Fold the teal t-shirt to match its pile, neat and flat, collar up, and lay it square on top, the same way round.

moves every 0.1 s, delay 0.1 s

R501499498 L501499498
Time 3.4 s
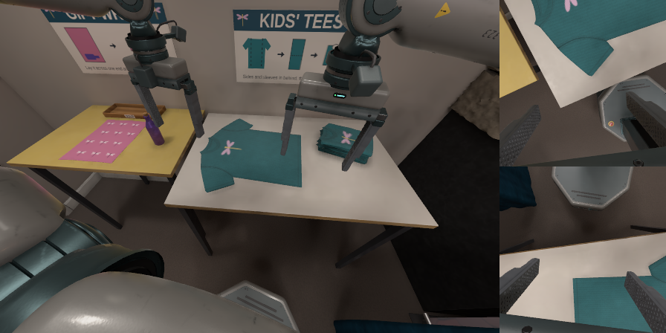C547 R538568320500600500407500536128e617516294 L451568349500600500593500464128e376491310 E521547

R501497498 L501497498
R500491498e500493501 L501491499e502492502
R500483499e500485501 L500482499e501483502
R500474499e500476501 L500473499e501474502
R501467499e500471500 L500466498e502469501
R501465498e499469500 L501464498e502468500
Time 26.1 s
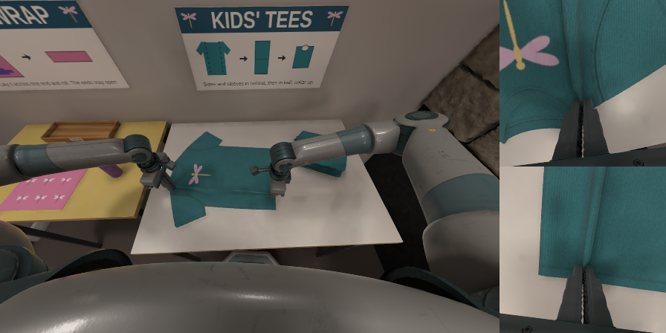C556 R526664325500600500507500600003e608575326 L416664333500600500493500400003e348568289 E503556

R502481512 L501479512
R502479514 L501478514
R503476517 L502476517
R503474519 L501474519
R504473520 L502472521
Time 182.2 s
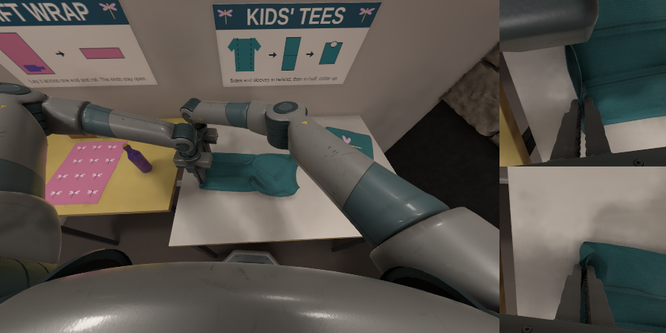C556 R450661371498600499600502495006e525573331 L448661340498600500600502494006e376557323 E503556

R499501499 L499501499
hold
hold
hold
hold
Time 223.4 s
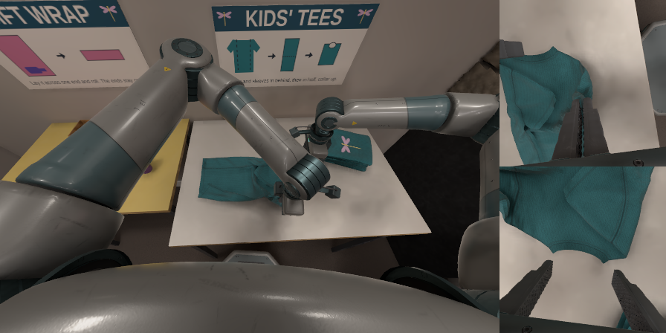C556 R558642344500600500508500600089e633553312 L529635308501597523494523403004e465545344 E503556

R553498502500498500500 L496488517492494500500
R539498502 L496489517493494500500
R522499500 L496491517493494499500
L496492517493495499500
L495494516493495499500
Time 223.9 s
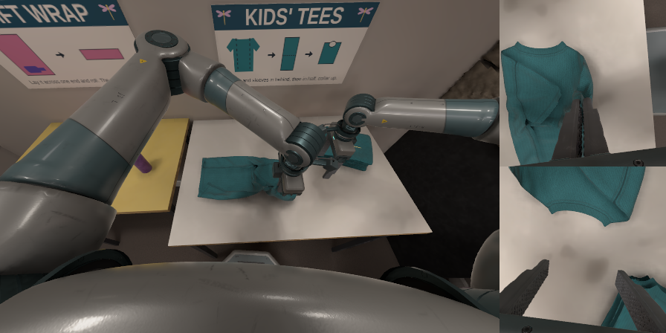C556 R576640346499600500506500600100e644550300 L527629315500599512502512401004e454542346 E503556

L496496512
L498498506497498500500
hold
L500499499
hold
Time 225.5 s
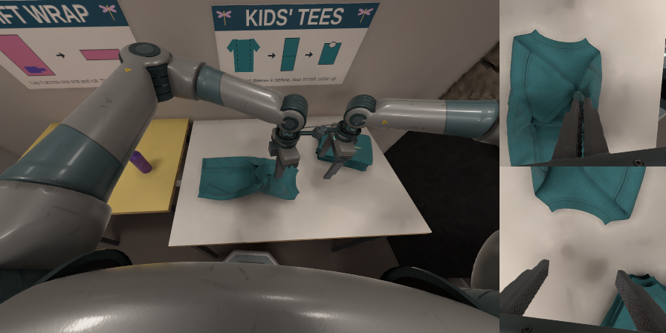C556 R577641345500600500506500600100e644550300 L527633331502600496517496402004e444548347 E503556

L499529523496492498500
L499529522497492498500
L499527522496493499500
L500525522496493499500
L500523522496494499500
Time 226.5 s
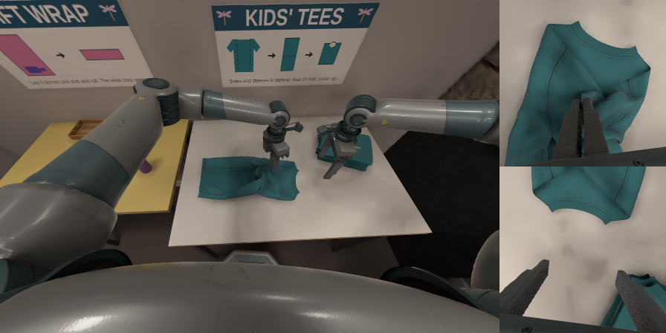C556 R577641345500600500506500600100e644550299 L527654349507599484535483408004e441566345 E503556

L500516514497494499500
L499514511497496499500
L499512509496497498500
L499509508496497498500
L499506505
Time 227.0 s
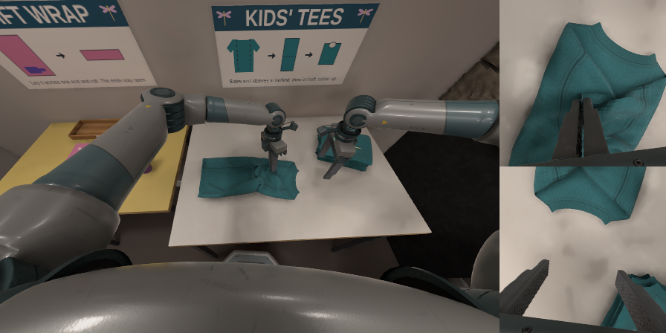C556 R577641345500600500506500600100e644550299 L528661355510597479540477411004e443571344 E503556

hold
hold
hold
hold
hold
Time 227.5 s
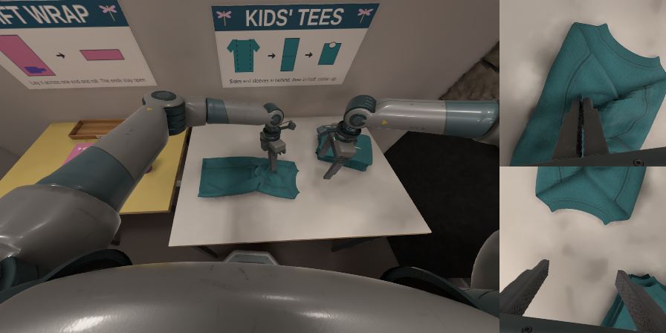C556 R577641345500600500506500600100e644550299 L528662356511597478542475413004e443573344 E503556

hold
L499498500500500500520
L500497500500500500524
L499497500
L499497501
L496496504
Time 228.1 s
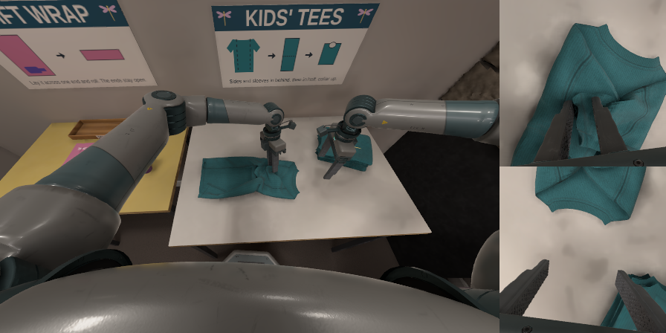C556 R577641345500600500506500600100e644550299 L528662356511597478542475413028e443573344 E503556

L495493507
L495484508501500501500
L496476508503500501503
L497471506504500502503
L495472504504500502500
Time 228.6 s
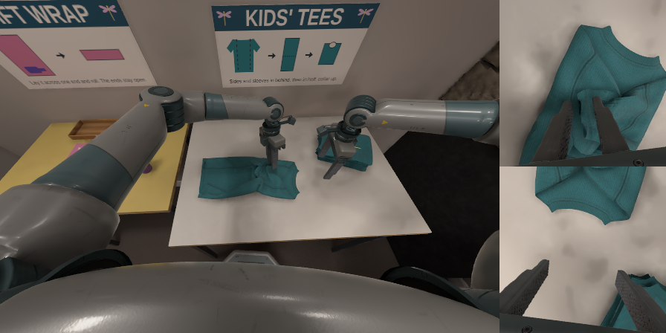C556 R577641345500600500506500600100e644550299 L526657359510597479542477412031e442571344 E503556

L490474500504496502500e492479504
L482477497504492503500
L472479492504489503500
L462481487504487504504
L453483483503487504500
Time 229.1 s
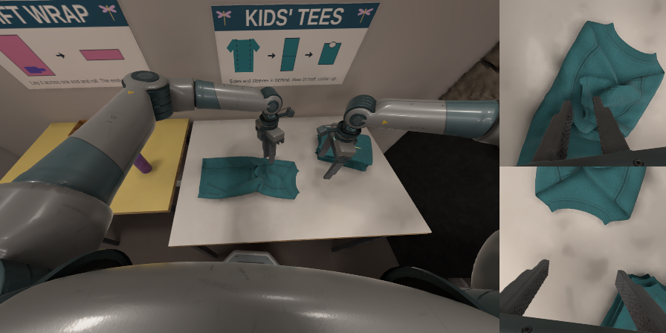C556 R577641345500600500506500600100e644550299 L520647359508599486550484415035e437562346 E503556

R497499499 L447485481504487504500e453481496
R489499499 L444489480503487504500
R479500499500501500500 L444492481503487504500
R467501498 L446495482502486503500
R459503498500502500500 L449497484502486503503
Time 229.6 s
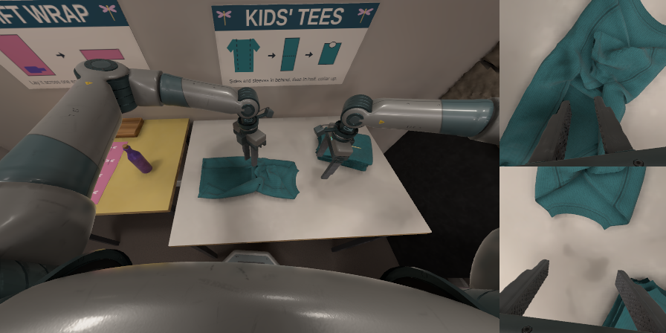C556 R573641345500600500506500600100e643550301 L500642352504600492566491425035e417555344 E503556

R453503498500503499500 L450499484502486502500
R450504498 L450500484502486502500
R447504497501503500500 L449501484502486502500e456496482
R446504497501503500500 L449501484502486502500
R448503497500503501500 L448502485502486502500
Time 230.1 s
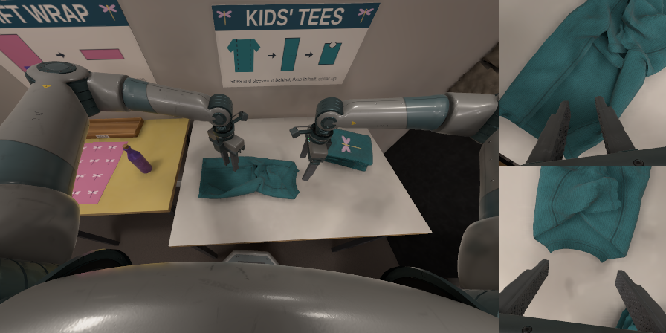C556 R555643345501600500510500600100e632553313 L480643346503600496579496439038e398553338 E503556

R452503498500503500500e462505528 L448503484502486502500
R458503498 L447505485502486502500
R464502497500502500500 L450506485502486502500
R476501498 L463504489501490502500
hold
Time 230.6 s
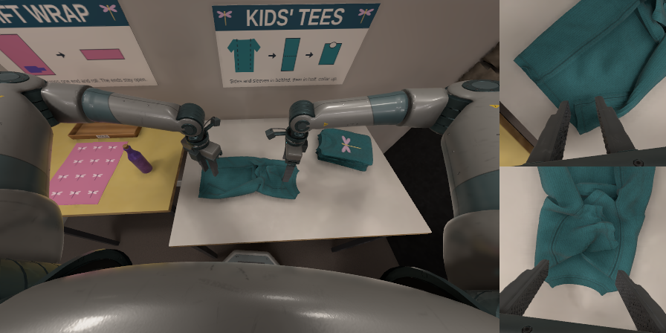C556 R537644344501600500513500599100e617555324 L459644340501600500590499456038e380553327 E503556

hold
hold
hold
L500499499
hold
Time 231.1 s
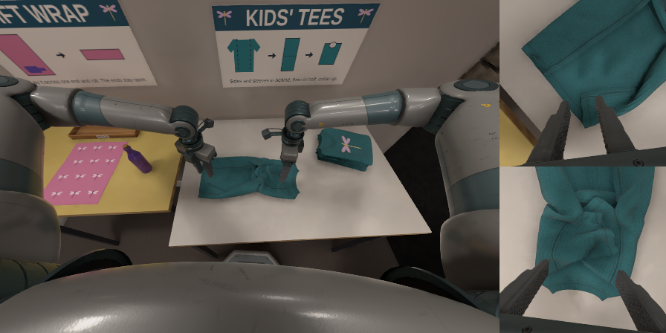C556 R535645344500600500514500599100e615556325 L456645339500600500591500459038e376553324 E503556

hold
R501499499
hold
hold
hold
hold
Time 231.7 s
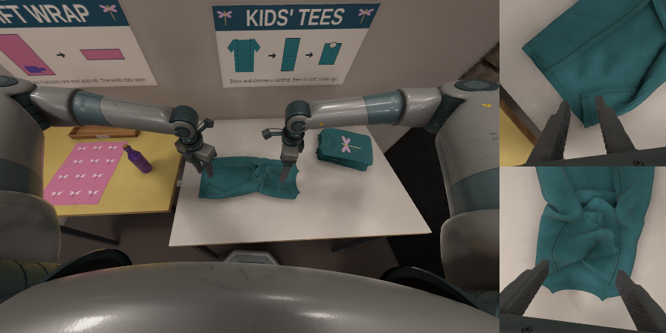C556 R535645344500600500514500599100e615556325 L456645339500600500591500459038e376553324 E503556

R503510498500500500511 L493507506500496499500
R506521498500500500520 L486515512500492499500e492507493
R508529498 L480521517500489499500e490509491
R507530498501500500504 L480522517500488498500
R506527498 L482521515500488498500
R505523498 L485520513500488498500
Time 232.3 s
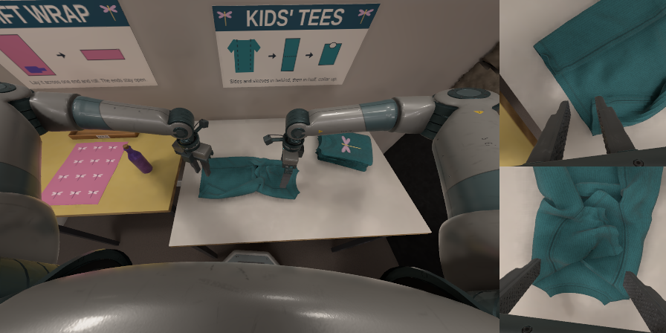C556 R537652344500600500514500599124e616561324 L451651344501600500595499468038e373556322 E503556

R504519498 L489519510500488498500
R503517499 L493518507500489498500
R502515499 L496517504500492499500
R501514499 L499516501
R501512499 L500516500
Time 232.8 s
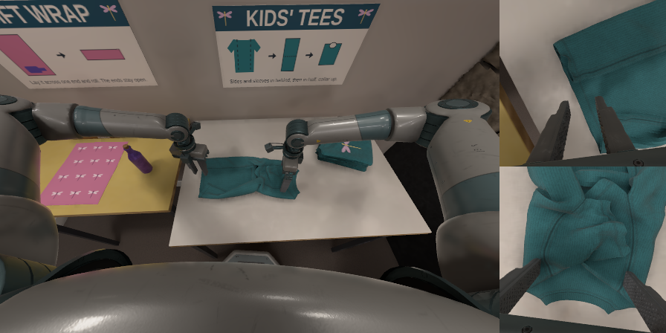C556 R539661344501600500514500599124e616566323 L446659348504600499598496483038e370560319 E503556

R501510499 L501515499500499499500
R501507499 L500514499
R500505499 L500512499
hold
hold
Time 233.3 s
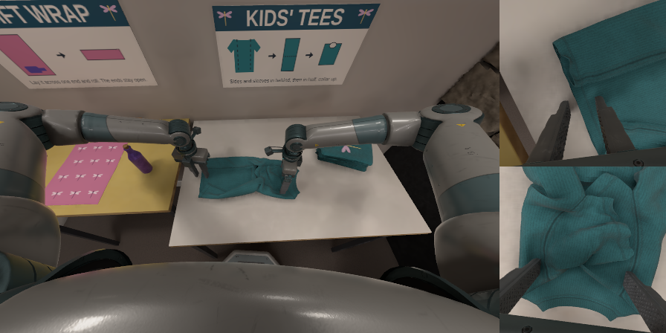C556 R539665344500600500514500599124e616569323 L446665348505600499599495485038e371564319 E503556

R501501499 L501501499
hold
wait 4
L501500499500500499497
L502501498500500498500
L503501498500500497495
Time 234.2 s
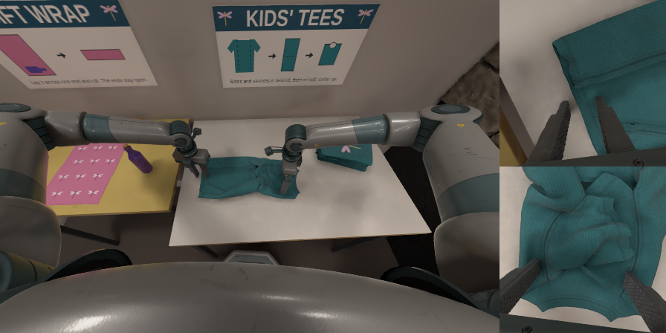C556 R539665344500600500514500599124e616569323 L446666349505600499599495485037e371565319 E503556

L504501498500500497493
L505501498499501497500
L506501498499501497495
L506501498
L506501498500500497495
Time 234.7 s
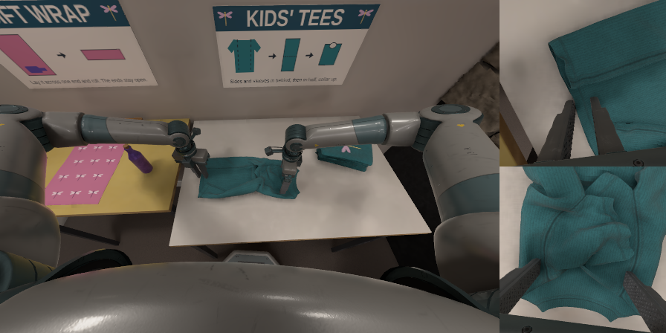C556 R539665344501600500514500599124e616569323 L447666349508600499598492485024e370565318 E503556

L506501498500500497500
L506501498500500496495
L507501498e501500501
L506501498500500498495
L506501498
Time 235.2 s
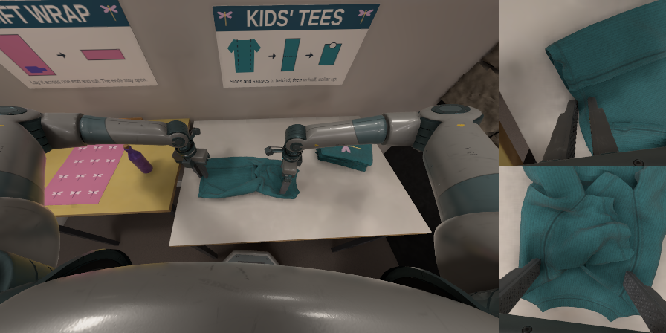C556 R539665344501600500514500599124e616569323 L448666348511599499598489485017e370565317 E503556

L505501498
hold
hold
hold
L506500498500500499494
L507500498500500499494
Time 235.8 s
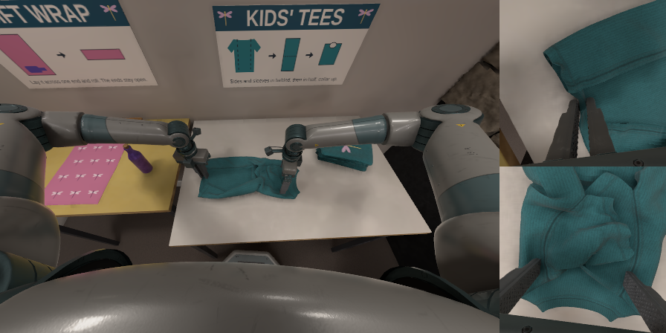C556 R539665344501600500514500599124e616569323 L449666348511599499598489485012e370565318 E503556

L506500498
L503500499500500500495
hold
hold
hold
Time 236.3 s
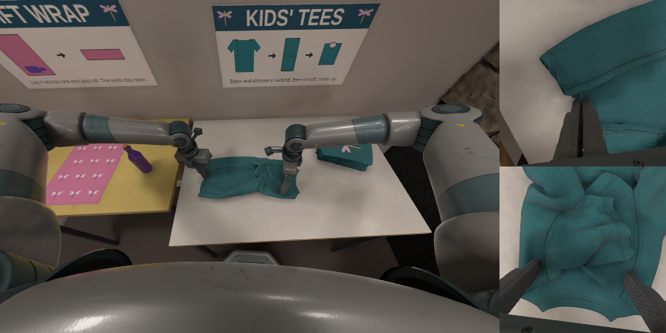C556 R539665344500600500514500599124e616569323 L451666348512599498598488484002e371565319 E503556

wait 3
L499498501500501499500
L498496503501502498500
L497495505501503497500
L496495506502503497500
L495496506501504498500
L495497506501504498500
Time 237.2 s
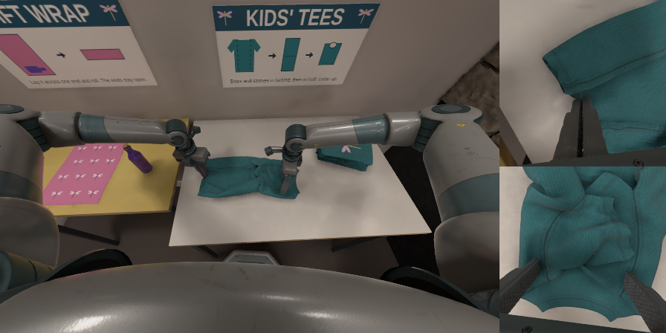C556 R539665344500600500514500599124e616569323 L450664349515599499597485481002e369564317 E503556

L494498507501504498500
L493499508501504498500
L492499508501505498500
L492499508501505499500
L492499509501505499500
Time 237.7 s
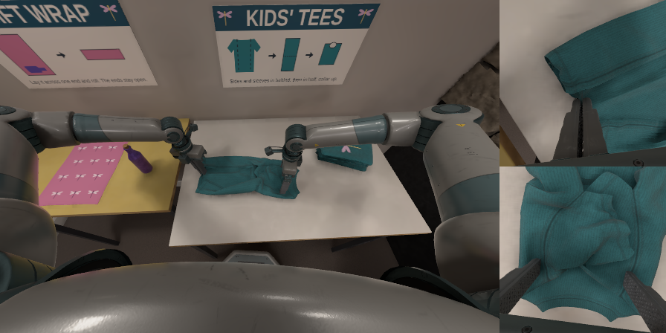C556 R539665344500600500514500599124e616569323 L447664353518598499595483475002e367564315 E503556

L491499510501504499500
L490499510501504498500
L490499510501504498500
L492499507
hold
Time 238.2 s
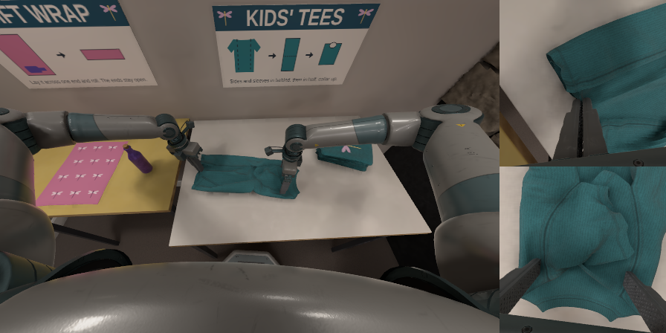C556 R539665344500600500514500599124e616569323 L443664357520598499593481469002e366564314 E503556

hold
L501499500
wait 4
L502499499500501500500
hold
L502499499
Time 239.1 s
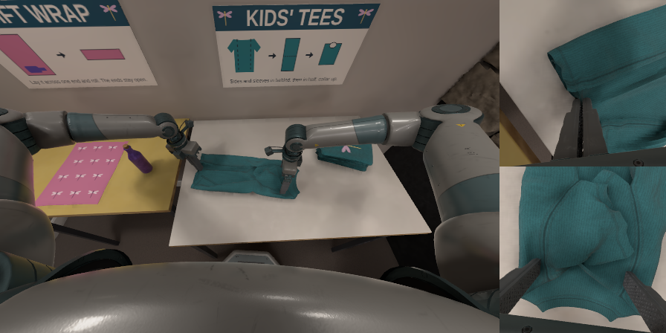C556 R539665344500600500514500599124e616569323 L443664358520598499593481468002e365564314 E503556

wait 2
L499499499
L497500500
L494500500500500499500
L493500500
L493499500500500498500
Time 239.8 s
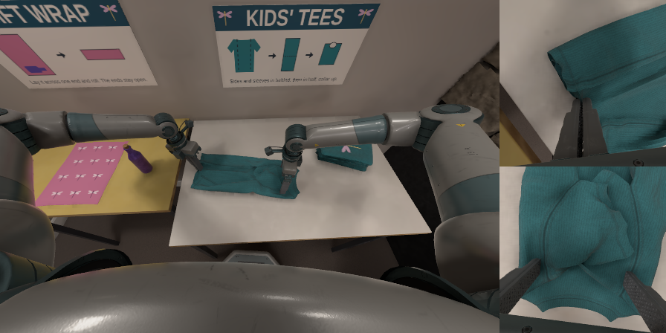C556 R539665344500600500514500599124e616569323 L442664358520598499593480468002e365564313 E503556

L494499500
L495499500
hold
hold
hold
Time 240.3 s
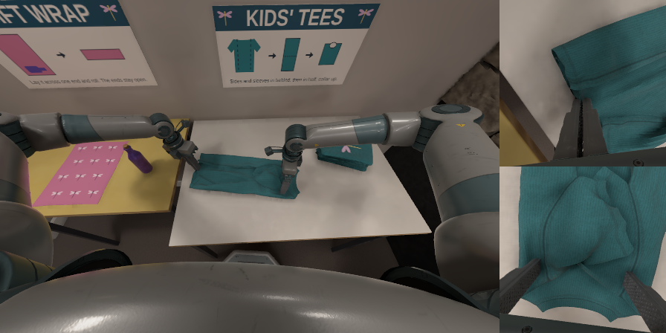C556 R539665344500600500514500599124e616569323 L440664358522598499592479468002e363564311 E503556

hold
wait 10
L501499499500500500521
L500498499500500500525
L499498499
L497498500
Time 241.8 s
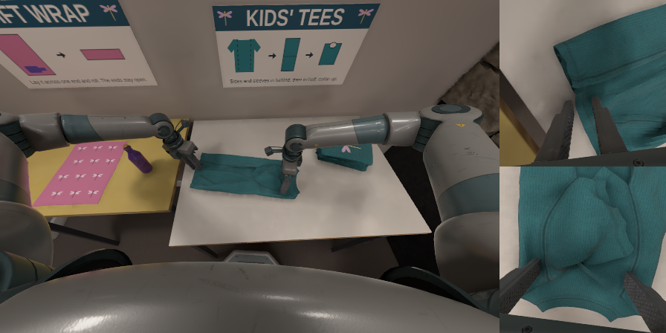C556 R539665344500600500514500599124e616569323 L440664358522598499592479468027e363564311 E503556

L494498500
L490495501500500501505e497494498
L491488500500500502500
L493481499501501504500
L497478497501502505500
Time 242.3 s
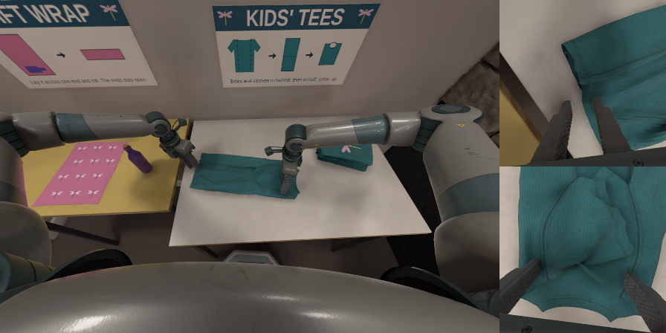C556 R539665344500600500514500599124e616569323 L437662359521598499593480468032e362562310 E503556

L498479495501502506503
L501483491501504507500
L503486487501507508500
L509489480501510509500
L514491474501511509500
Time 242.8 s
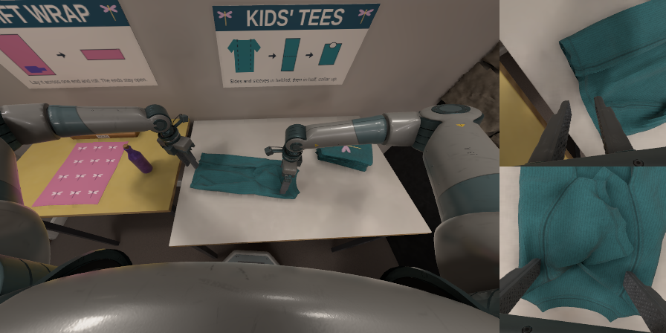C556 R539665344500600500514500599124e616569323 L436655356512599499592488463035e362558311 E503556

L520493467501511509500
L522495464501510509503e519497519
L517497471501507507500e514496515
L510498483
hold
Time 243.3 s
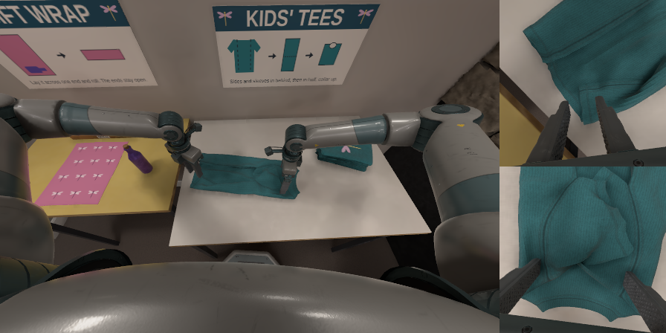C556 R539665344500600500514500599124e616569323 L443653344500600500587500450038e367556317 E503556

R500501499500500500500
hold
hold
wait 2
L501507503
L501515506501500501500
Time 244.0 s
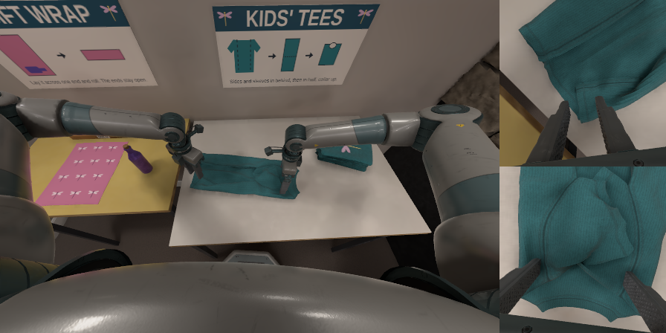C556 R539665344500600500514500599124e616569323 L443653343500600500587500450038e368556318 E503556

L501521507501500502500
L501521506
L501519503501500502500
L501516501501500502500
L500514500502500502500
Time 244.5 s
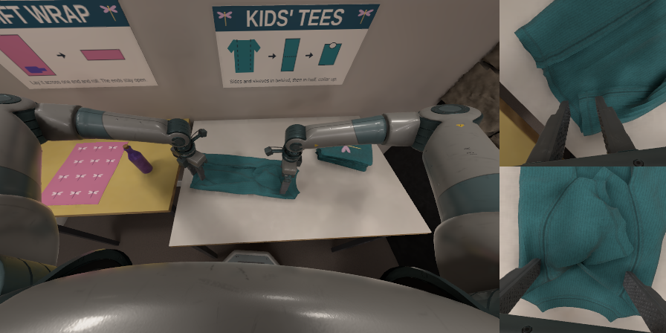C556 R539665344500600500514500599124e616569323 L444661346498600501587502450038e371560320 E503556

L500511499
L501507499
hold
L501501499500500501497
hold
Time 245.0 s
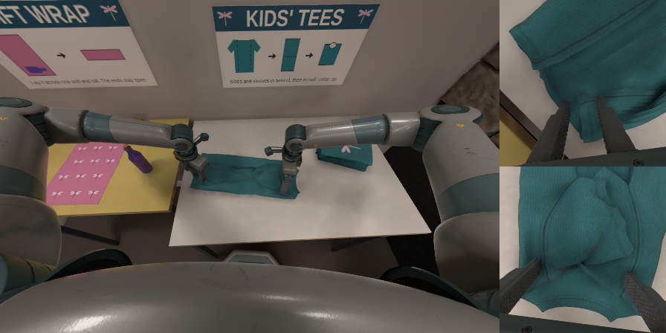C556 R539665344500600500514500599124e616569323 L444665346496600502587504450038e372563320 E503556

hold
hold
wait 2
L500500499500500500503
L501500499500500500496
L502500498500500499500
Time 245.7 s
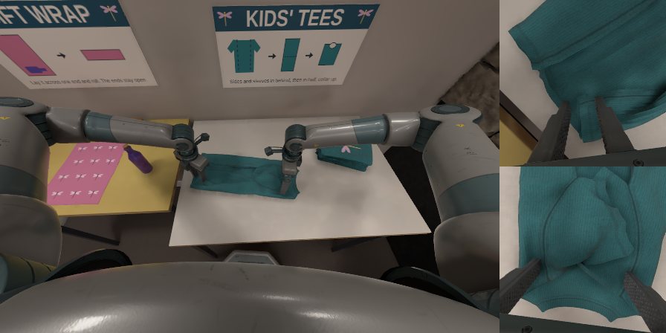C556 R539665344500600500514500599124e616569323 L444665346496600502587505450038e373563321 E503556

L503500498500500499496
L503500498
L503500498500500500496
L504500497
L503500497500500500496
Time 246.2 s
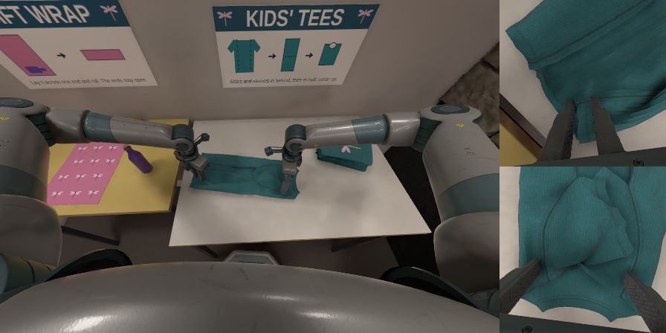C556 R539665344500600500514500599124e616569323 L445665345497600502587504450024e373563321 E503556

L503500497
L503500498500500500496
L503500498
L503500498500500500496
L503500498
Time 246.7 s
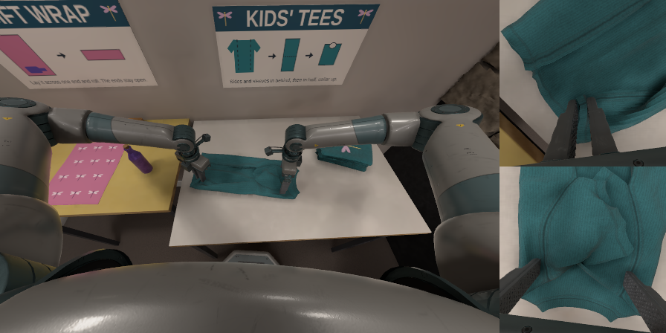C556 R539665344500600500514500599124e616569323 L446665345497600502587504450015e374563321 E503556

L502500498
L502500498
hold
hold
hold
L502500498500500500494
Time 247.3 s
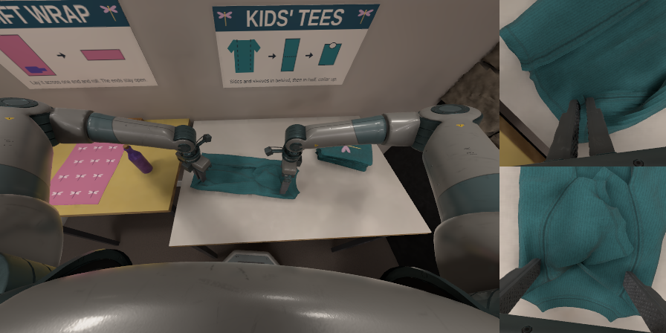C556 R539665344500600500514500599124e616569323 L446665344497600502587504450011e374564322 E503556

L503500497500500500494
hold
hold
hold
hold
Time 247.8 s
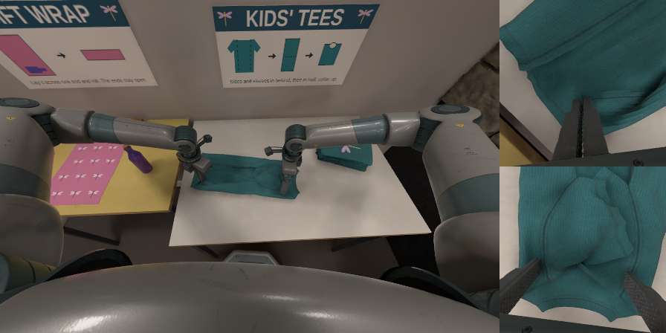C556 R539665344500600500514500599124e616569323 L447665344497600502587504450003e374564322 E503556

hold
L499494500500496498500
L497489501499492495500
L495486501498488493500
L494487501498487493500
L492490502498487493500
L491493503498487494500e484496486
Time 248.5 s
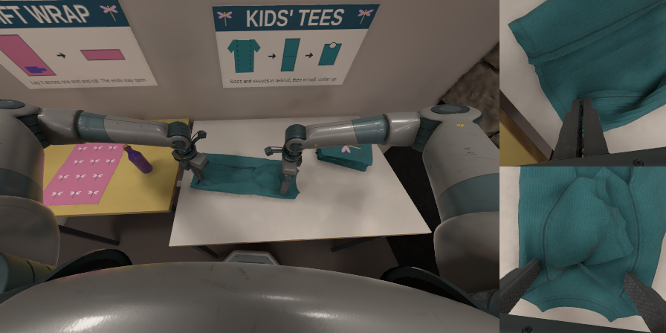C556 R539665344500600500514500599124e616569323 L446662344503600500591498459003e370562318 E503556

L489496503498486494500e484497485
L489497504499486494500e486497486
L490497503499486494500
L493498502499487494500
L496499501499490495500
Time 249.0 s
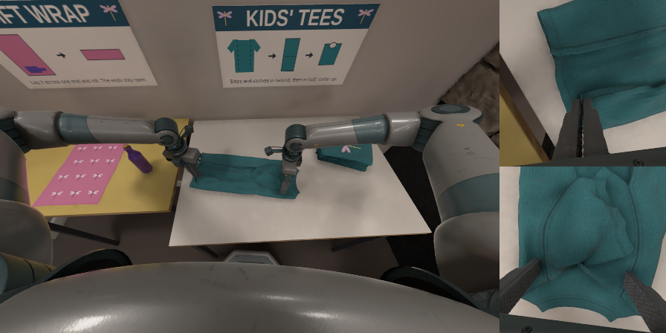C556 R539665344500600500514500599124e616569323 L442660346511599499597489478003e363561312 E503556

L499501499499493495500
R501501499 L500504499499495496500
L501507498499496496500
L501509497499497496500
L501510496499497496500
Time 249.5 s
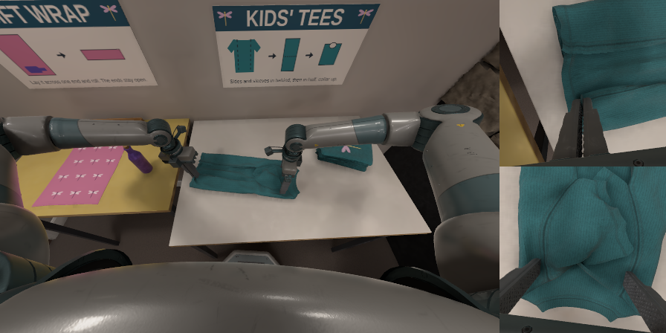C556 R539665344500600500514500599124e616569323 L441661346518598499598482489003e360562308 E503556

L501507497
L501504498
hold
hold
hold
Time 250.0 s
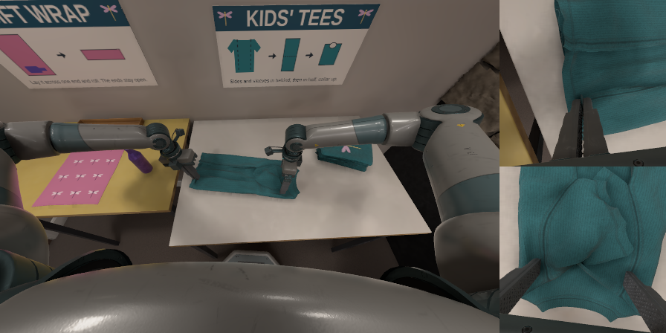C556 R539665344500600500514500599124e616569323 L441664345522598499597478491003e359564307 E503556

L500498499500500500518
L500498499500500500522
L499498499
L497499499500500500504
L493498500
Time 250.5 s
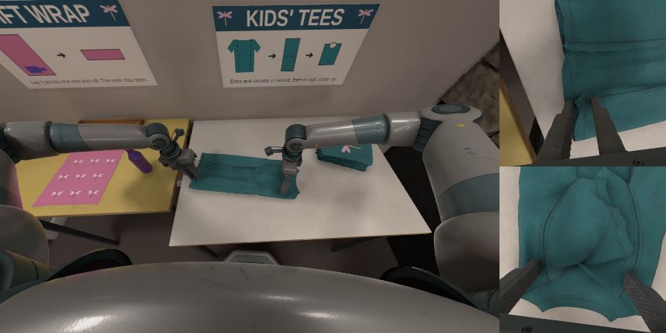C556 R539665344500600500514500599124e616569323 L441664345522598499597478491029e359564306 E503556

R501499499500500500497 L490496500500500500503
R501488499 L491491501500500501500
R501475499500500500497e502484502 L494485500500501503500
R500466499e504478502 L497481500500501504500
R500465499500501500494e504477502 L499479499500502504503
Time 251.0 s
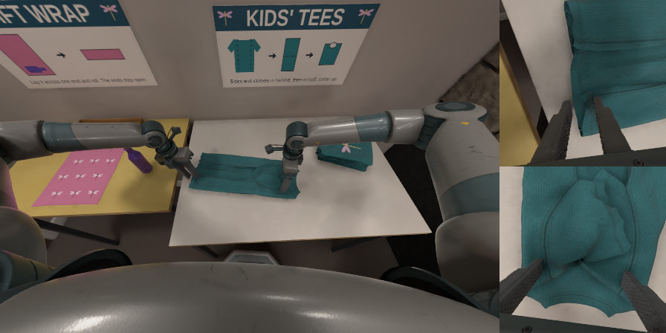C556 R539661344500600500514500599118e616567323 L437661345521598498597479491032e357563304 E503556

R498468502500508500500e500482503 L500479499500502504500
R495472506500515500492e497486504 L499480499500502504500
R489475514500522500500e491490507 L500481499501502504500
R484477521500524500491e483491511 L501482499501503503503
R478479527500525500500 L503482499501503503500
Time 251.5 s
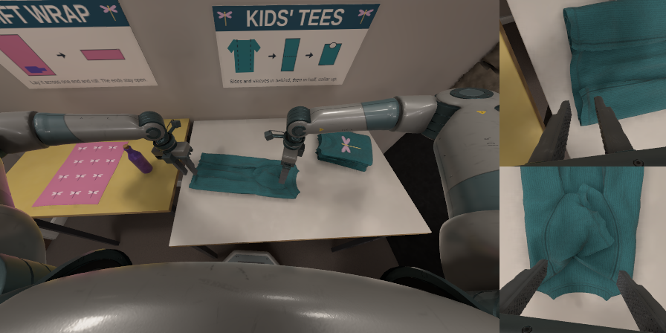C556 R537649347500600500530500595095e616560324 L437653345515599498598485488038e357559306 E503556

R473480531500525500490 L505482499500503503500
R468481534500525500500 L508482498500503503500
R466482535500525500491 L511482498500503502500
R464484535501525500500 L513482498500503502500
R463486532501525500494 L514482498500503502503
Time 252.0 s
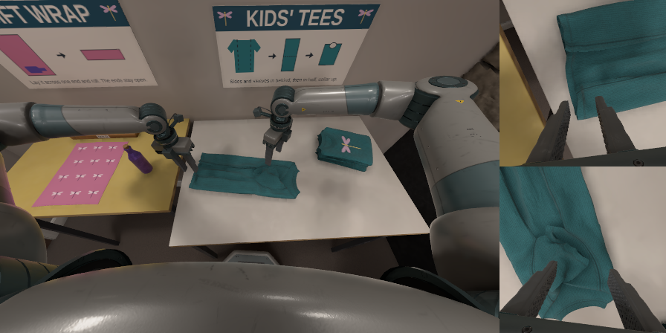C556 R525642360500600499561500579076e605557330 L439647345512599498598488484038e359555308 E503556

R462487528501525500500 L516482497500504502500
R462489523501525500495 L518483497501504502500
R463491517501524500500 L520484497501503502500e517490518
R464492513501523500495 L521484497501503503500e518491519
R464493510501522499500 L523484497500503502500e520490520
